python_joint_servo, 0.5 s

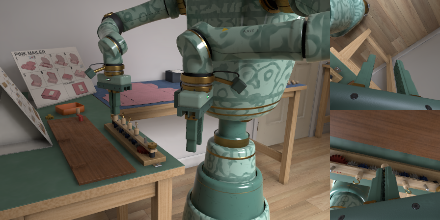R joints 74 37 -96 110 96 -94 79, 391 -136 124, 1 1 -100, 45 -90 0, 3. L joints 55 65 -72 125 98 -101 -139, 349 279 153, 0 -1 -100, 76 65 0, 35. Torso joints 394. Base. Camera 694 790 403, -45 -85 -28, -88 47 1
right.servo_j([1.289, 0.640, -1.669, 1.927, 1.675, -1.649, 1.373])
right.gripper.move(0.003)
left.servo_j([0.964, 1.127, -1.255, 2.182, 1.709, -1.769, -2.424])
left.gripper.move(0.035)
torso.move(0.394)
base.move(0.000, 0.000, 0.000)

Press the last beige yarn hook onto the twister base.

right.servo_j([1.263, 0.784, -1.657, 2.012, 1.652, -1.636, 0.932])
right.gripper.move(0.000)
left.servo_j([0.964, 1.126, -1.255, 2.183, 1.709, -1.770, -2.423])
